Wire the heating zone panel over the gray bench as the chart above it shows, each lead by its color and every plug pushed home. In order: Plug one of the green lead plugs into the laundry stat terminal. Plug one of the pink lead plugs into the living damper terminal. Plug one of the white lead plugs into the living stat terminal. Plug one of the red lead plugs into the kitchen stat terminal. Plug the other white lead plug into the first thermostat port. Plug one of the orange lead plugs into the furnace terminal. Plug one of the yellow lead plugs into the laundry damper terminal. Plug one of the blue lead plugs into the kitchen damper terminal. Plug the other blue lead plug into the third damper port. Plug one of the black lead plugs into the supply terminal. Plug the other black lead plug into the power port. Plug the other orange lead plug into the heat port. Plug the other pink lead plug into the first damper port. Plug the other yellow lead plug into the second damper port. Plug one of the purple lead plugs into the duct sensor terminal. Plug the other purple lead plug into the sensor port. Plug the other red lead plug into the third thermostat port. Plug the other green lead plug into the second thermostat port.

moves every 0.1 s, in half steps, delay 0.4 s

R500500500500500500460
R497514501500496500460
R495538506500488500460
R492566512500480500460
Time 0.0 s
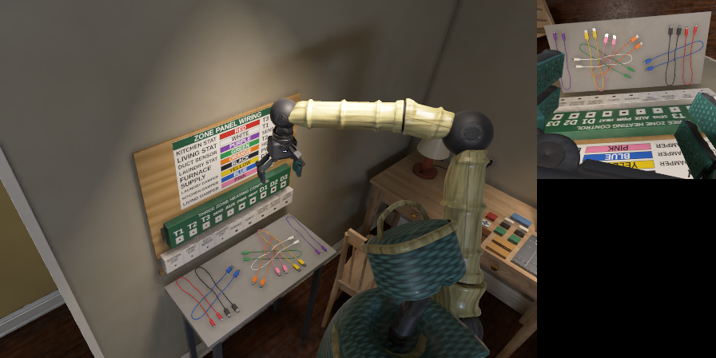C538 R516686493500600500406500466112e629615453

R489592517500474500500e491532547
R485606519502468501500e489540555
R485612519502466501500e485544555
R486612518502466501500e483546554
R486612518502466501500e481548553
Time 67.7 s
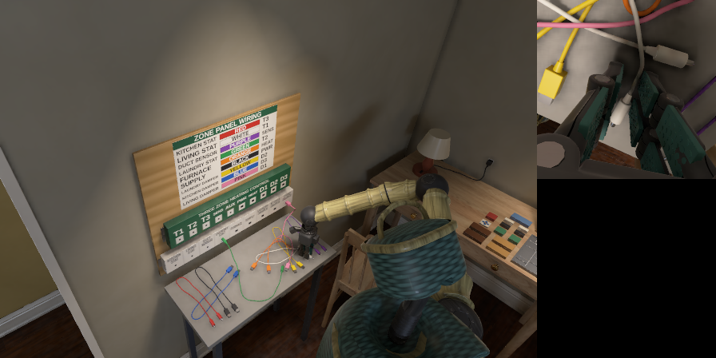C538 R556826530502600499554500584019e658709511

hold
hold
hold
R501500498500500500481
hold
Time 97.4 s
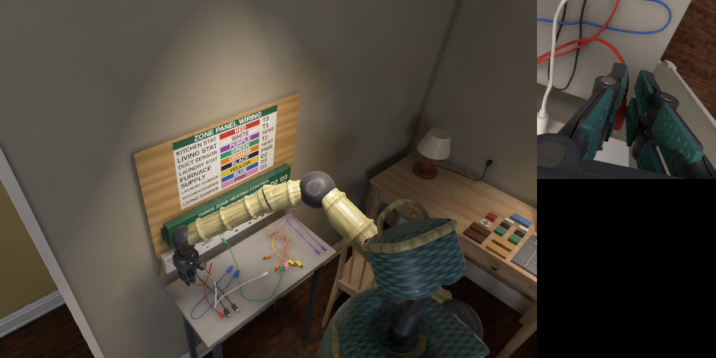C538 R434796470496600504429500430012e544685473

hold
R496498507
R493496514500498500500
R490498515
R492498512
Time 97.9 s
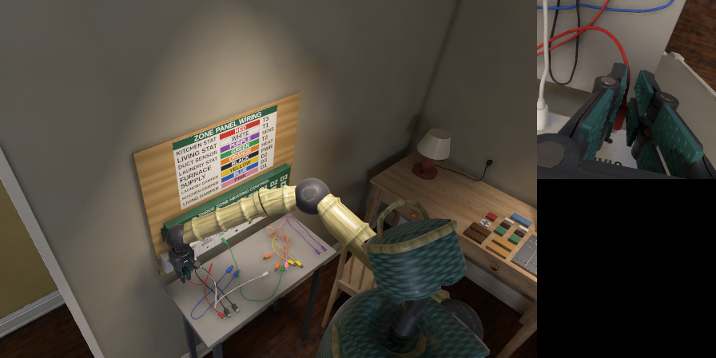C538 R430798474496600505425500434012e542689473

R494500508
R494498508
R495498506
hold
hold
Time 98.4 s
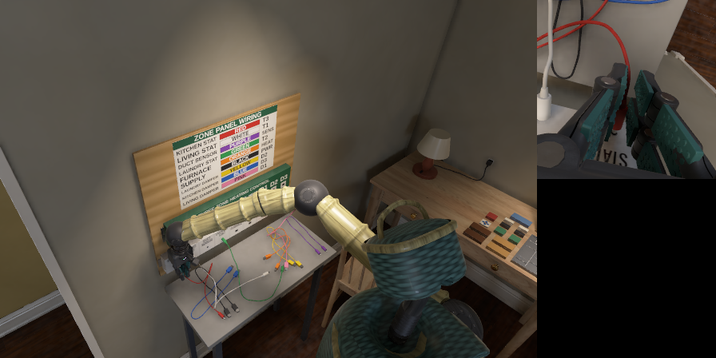C538 R428798477496600505425500433012e541691473

R495498504503500504500
R491498509504500505500
R490498511506500505500
hold
R492496512
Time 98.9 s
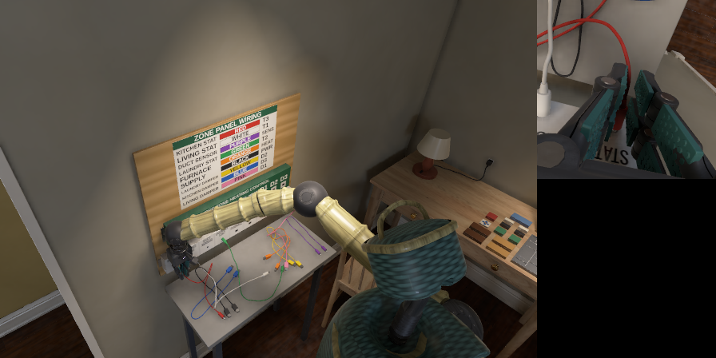C538 R428798478496600504425500433012e540692473

R494496508
R494496508
hold
hold
hold
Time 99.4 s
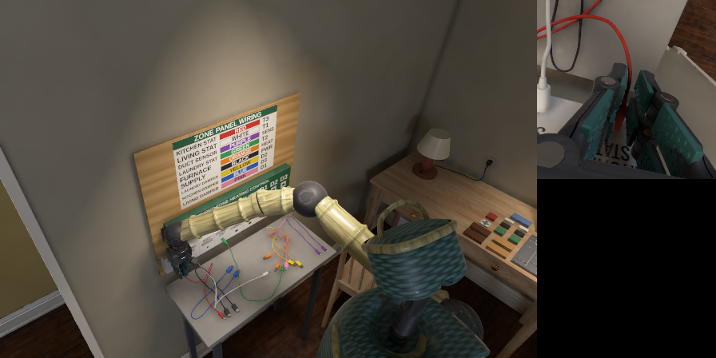C538 R426798478494600506425500433012e540692472

R497498505503498504510e506498505
R499498502503498504517e511500510
R500496500e507500508
hold
hold
hold
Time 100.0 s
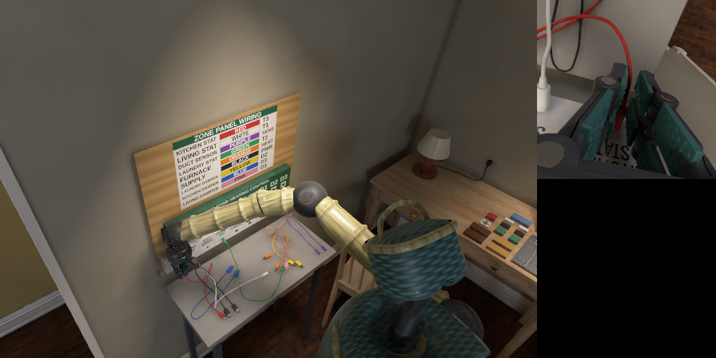C538 R426798478494600506426500433012e540692473

hold
R503498499
R509482491
R517466484500502500525
R534458477500506500500
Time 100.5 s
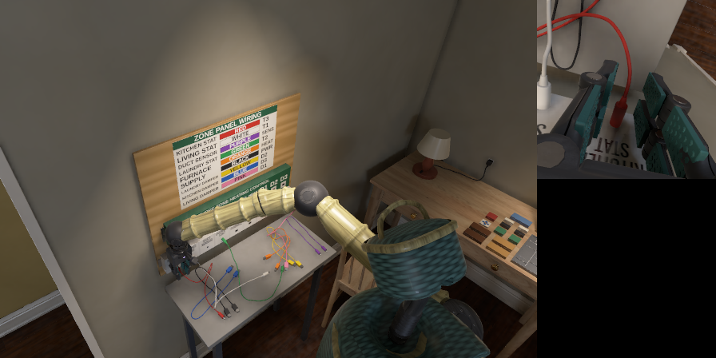C538 R426797478493600507426500433029e541692474

R551464472500510500500e537442508
R574470466500516500500e550432512
R597480465498524499500
R610492483496540498500
R614506505496554500500e561436509
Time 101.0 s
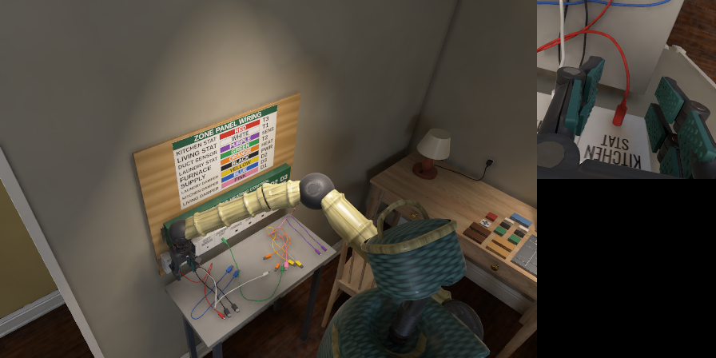C538 R432791475493599508424500435054e544685474

R610518530494566499500e559452513
R606530548494572499500e550466512
R600534559494576499500e544474511
R597536560494576499500e539478511
R597536561496576500500e537480510
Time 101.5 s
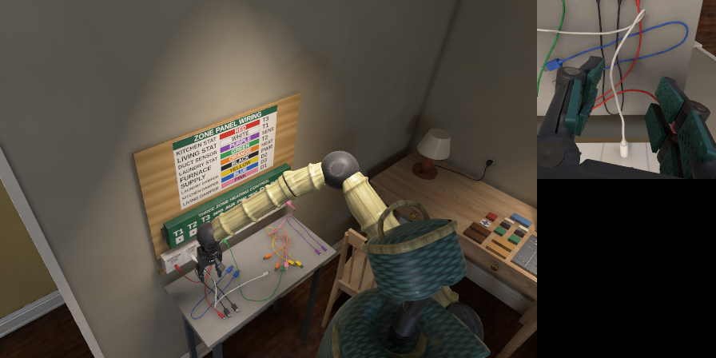C538 R460789471495600509406498467054e560664476

R598538562496578500500e534482509
R597538561497578501500e531486509
R590540556497572501500e525492508
R573552547497562501500e509506509
R550562535497550501500
